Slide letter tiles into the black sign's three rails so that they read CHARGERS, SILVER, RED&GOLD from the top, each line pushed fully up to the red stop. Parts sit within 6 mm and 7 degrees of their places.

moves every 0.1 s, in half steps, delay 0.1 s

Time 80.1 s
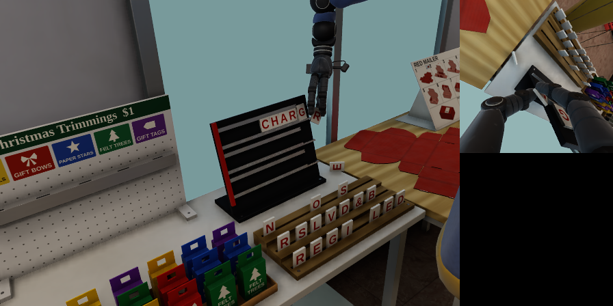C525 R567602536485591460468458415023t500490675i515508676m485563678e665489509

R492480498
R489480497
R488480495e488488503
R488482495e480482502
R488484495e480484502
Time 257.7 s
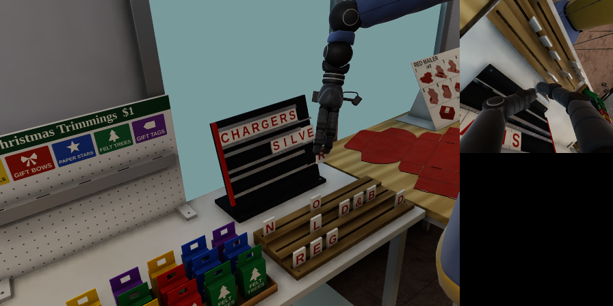C525 R561612492478592469482465408022t500491676i515509676m485562678e683502505

R556484590493502500500e526494492
R554482589493502500500e514492496
R545486594495502499500e496494505
R533490597495500499500e473494513
R505506585494500497500e442502520
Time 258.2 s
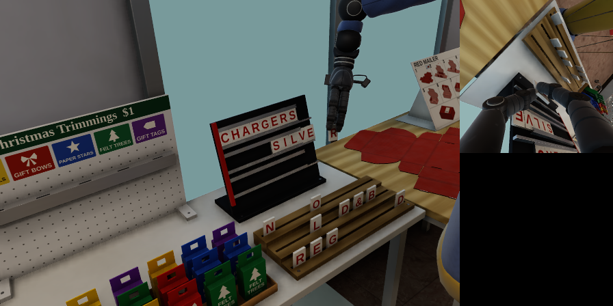C525 R575608518477590462481458412022t500491676i515509676m485562678e689499503

R480516574495502499500e427508526
R471518554
R474512531499500498500
R485506511
R496500500
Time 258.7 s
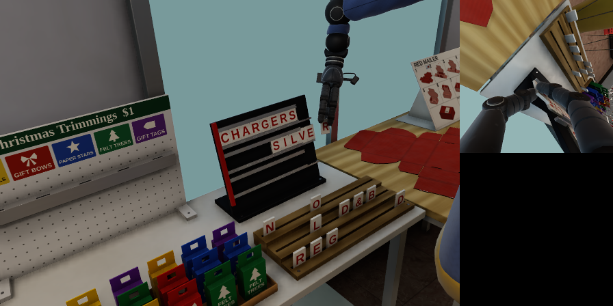C525 R572611537477587457480452414022t500491676i515509676m485562678e674500507

hold
hold
hold
R487500494503500501500
R478500490
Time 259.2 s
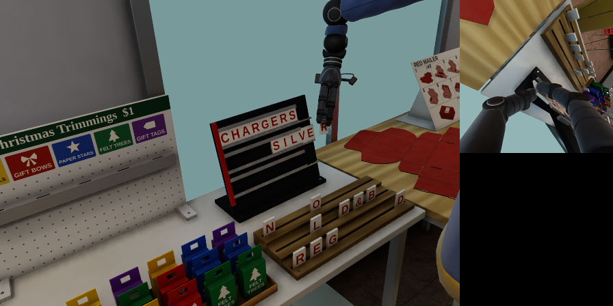C525 R572612537477588457480453414022t500491676i515509676m485562678e673500508

R472498484
R469496479
R470496476503506501500
R474496478504512500500
R480498481506514499500
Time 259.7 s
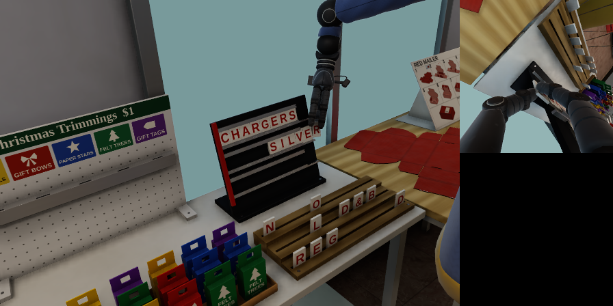C525 R564612533476588459478454414022t500491676i515509676m485562678e671501508

R482498485505514501500
R490498490503510501500t500501499i500496499
R497498495t500502498i500494498
R498498497501502502500t500504496i500492497
Rt500506496i500489496
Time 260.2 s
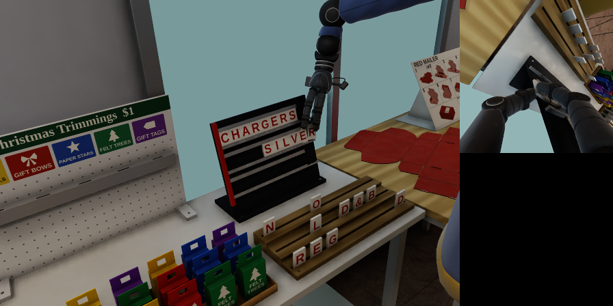C525 R561613531473590465470457415023t500490675i515509676m485562678e674502507

Rt500507496i500488495
Rt500509497i500486494
Rt500505500i500503499
Rt500503502i500510500
Rt500500503i500510499
Rt500496504i500511500
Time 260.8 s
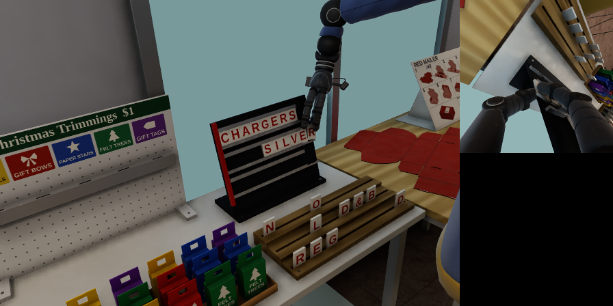C525 R561613531472590465470457415023t500492676i515512676m485562678e675503507

Rt500491504i500513502
Rt500495500i500504502
Rt500499498i500498502
Rt500502497i500494501
hold
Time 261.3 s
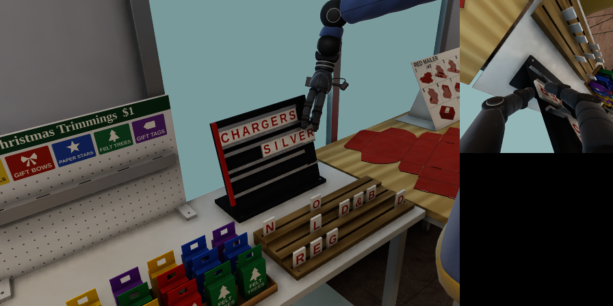C525 R561613531472590465470457415034t500486678i515523677m485562678e675503507

hold
R504500500507498500500
R508502502515494503500
R512500500525492507500
R511500496532490512500e552494486
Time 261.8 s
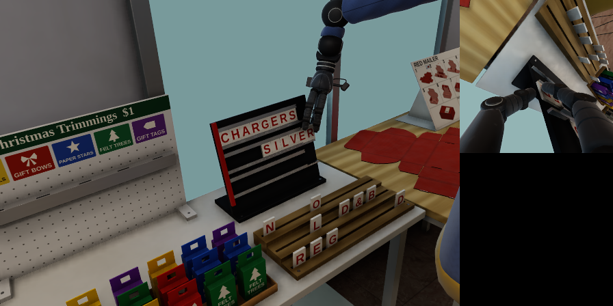C525 R562613532472591469472462412030t500488676i515519678m485562678e677502506

R511500491535490512500
R512500489537490511500
R513502486537490511500
R509502483535488512500
R509502483535488512500
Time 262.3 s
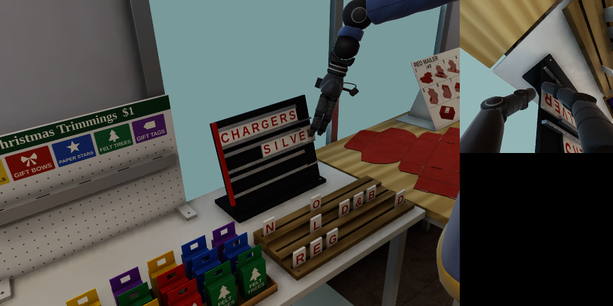C525 R565615531465594497483490402030t500488676i515519678m485562678e693502501

R509502483535490512500
R509500483535490512500
R509500483535488512500
R507502484535488512500
R507504484535490512500
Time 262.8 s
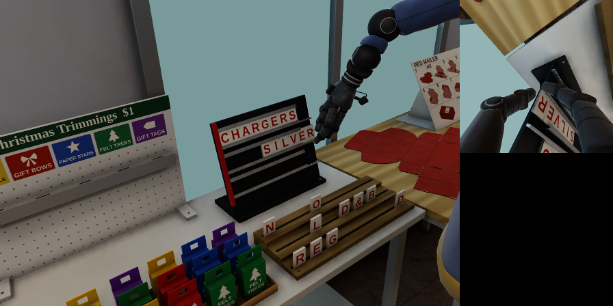C525 R567616528455586522494522403030t500488676i515519678m485562678e707504493

R507504484535488512500
R507504484535488512500
R508504486535488512500
R506504487532490512500
R506502494521494509500
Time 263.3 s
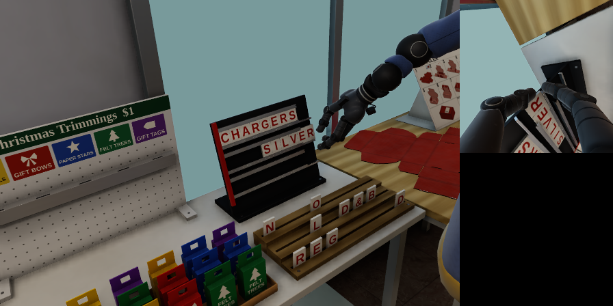C525 R568617525443570543500552414030t500488676i515519678m485562678e718508486

R502500496
hold
hold
hold
hold
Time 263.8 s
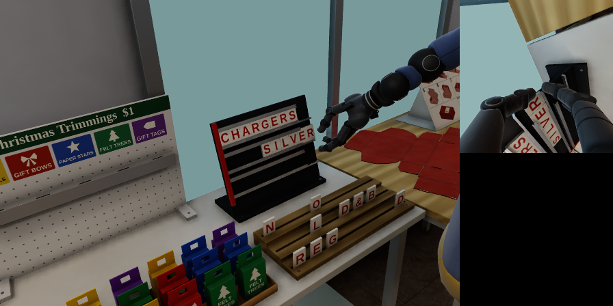C525 R569617525440564547500559420030t500488676i515519678m485562678e720509485

hold
R492498493
R480498489e484502512
R468498481e473504518
R460496475e470508520
R453496467e463510524
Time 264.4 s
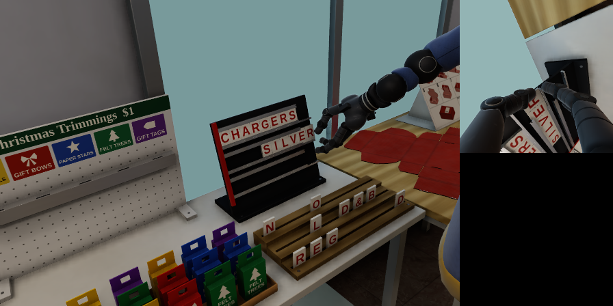C525 R565617523439564547500559420030t500488676i515519678m485562678e717510487

R449496463
R446496462
R444496463
R444498463
R447498464
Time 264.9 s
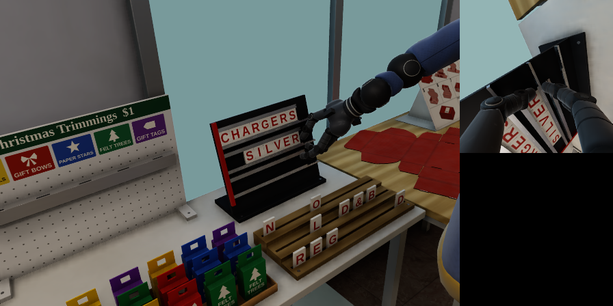C525 R551617514439564547500559420030t500488677i515519678m485562678e704514494

R452496465e455510521
R461496472t500501500e459508517
R473496481e474506510
R482496485e485504506
R492496491e489502502
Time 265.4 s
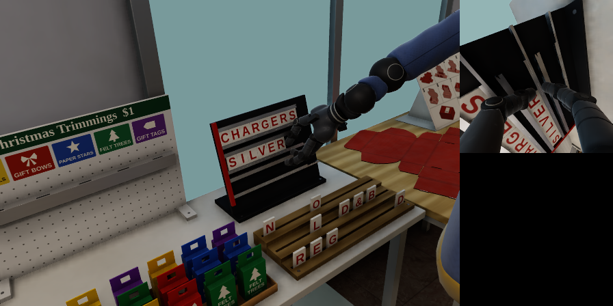C525 R539617507439564547500559420030t500488677i515519678m485562678e692517500

Rt500499500
hold
hold
R510490490t500501500
R522482478t500502500
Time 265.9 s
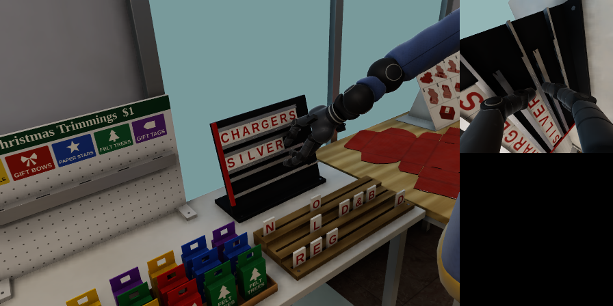C525 R538617506440564547500559420031t500487677i515519678m485562678e690517500

R530476453493502495500
R530476427483504491500t500501500
R510488409477506488500t500499500e463480519
R491506399473508485500t500499500e412484535
R478514397472510484500e381486546
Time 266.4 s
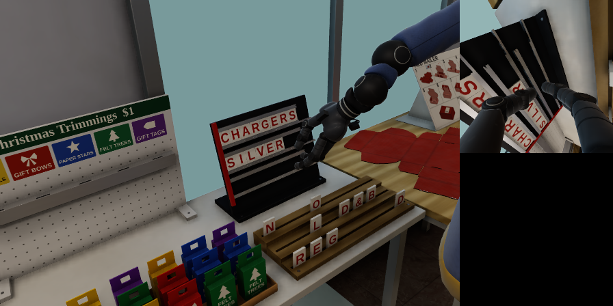C525 R544614488445573540501548413030t500488677i515519678m485562678e691514501

R479516399471510482500e369486541
R480514396471510482500e363486535
R481512398471510482500e367486526
R481514398471510482500e374492517
R480516396471508482500e381494511
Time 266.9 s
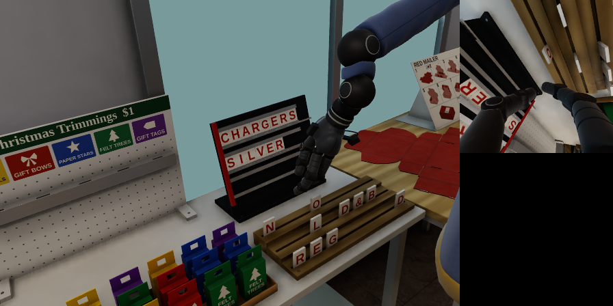C525 R538619461458588523497524403030t500488677i515519678m485562678e657511510

R480516396471508482500
R478516397471510482500
R480520396470510485500
R480526401470508485500
R484540417473506485500e450536489
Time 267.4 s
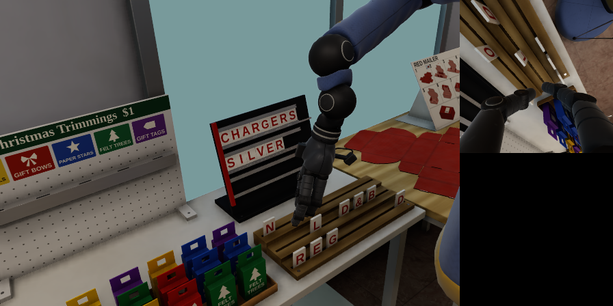C525 R533625433472596501490498400030t500488677i515519678m485562678e627513511

R487552438477506488500
R494550466484504493500
R500540488
R502520496
R501506497498500501500
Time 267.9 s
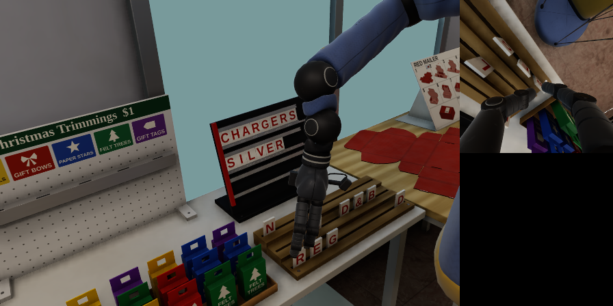C525 R531637421480597487486485402030t500488677i515519678m485562678e618523508

hold
hold
hold
R499510498
R499522498502502499500
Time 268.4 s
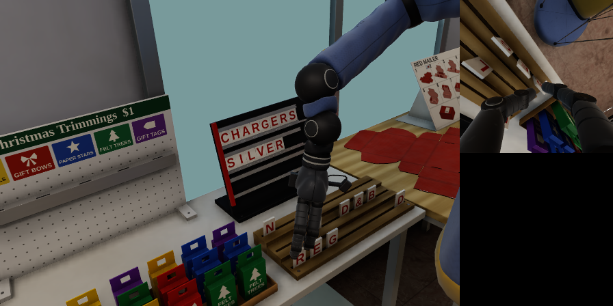C525 R531638421479597487486484402030t500488677i515519678m485562678e619524508

R499528498
R498524497
R500518496501500502500
R503510494e509506499
R501504495
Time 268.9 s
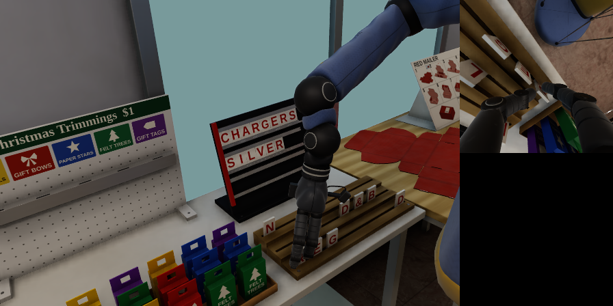C525 R531645421480597488486484402030t500488677i515519678m485562678e619529507

hold
R501498497
hold
hold
hold
Rt500504498i500487497
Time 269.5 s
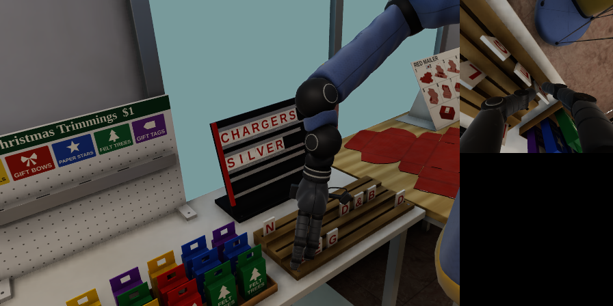C525 R531645421479597488486484402030t500488677i515519678m485562678e619529507

hold
hold
Rt500504498i500492498
Rt500506497i500488496
Rt500508496i500485495
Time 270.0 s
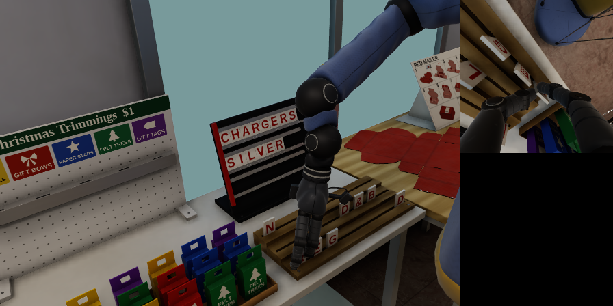C525 R531645421479597488486484402023t500490675i515510677m485562678e619529507

Rt500509496i500484494
Rt500510496i500483492
Rt500511496i500482491
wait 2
R499476498
R499452498
R499428498500500500500
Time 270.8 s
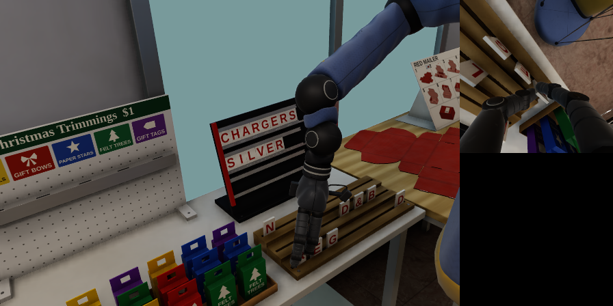C525 R531642421479597488486484402022t500491676i515508677m485562678e619528508

R502412503497500499500e514440513
R516420528495502499500e554436517
R530442556493502500500e602450517
R541470580491500501500e630470509
R546490589491500501500e632482500
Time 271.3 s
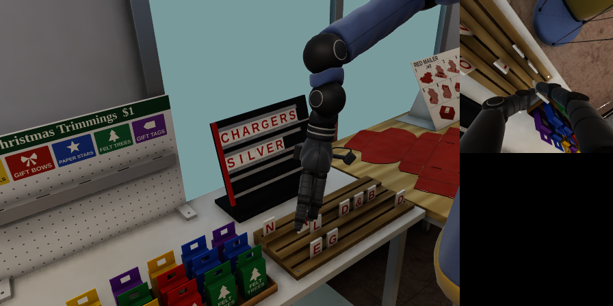C525 R536624430479596484485480403022t500491676i515508677m485562678e630514511

R547500590493502500500e624486495
R546500589493502500500e611488489
R545500590493502500500e603484487
R547498590493502500500
R547498590493502500500
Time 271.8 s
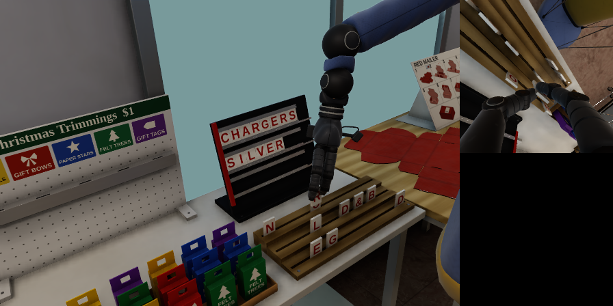C525 R549624456478595476484473405022t500491676i515508677m485562678e662509510

R547500590493502500500
R548500592495502499500
R547498590495502499500e556486484
R547498590493502500500e543488487
R546498589493500500500e535494489
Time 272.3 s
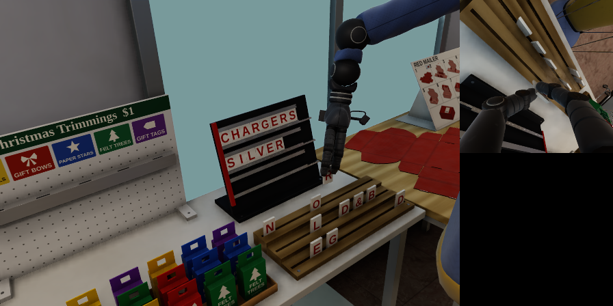C525 R563624482478593470482466408022t500491676i515508677m485562678e682506505

R547500590495500499500e528492489
R547502590495502499500e519498493
R546498591493502500500e511494496
R545502590493502500500e503498498
R535500597495502499500
